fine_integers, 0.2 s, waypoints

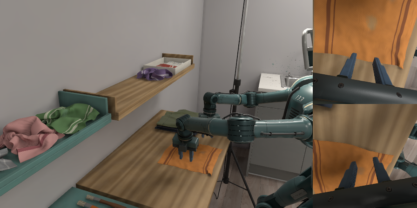R 513 -65 871, -1 9 -100, -91 -41 -3, 37. L 553 187 859, 0 -26 -97, -100 1 0, 39. Base. Camera 249 1229 1509, 38 -86 -33, -91 -41 1
51312,-6454,87126,-25772,16617,933,3734,55287,18700,85916,20767,-20910,2767,3867,0,0,0

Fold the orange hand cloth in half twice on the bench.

52777,-6599,87017,-24228,18156,1642,3733,55286,18700,85942,20766,-20910,2765,3867,26,-4,0
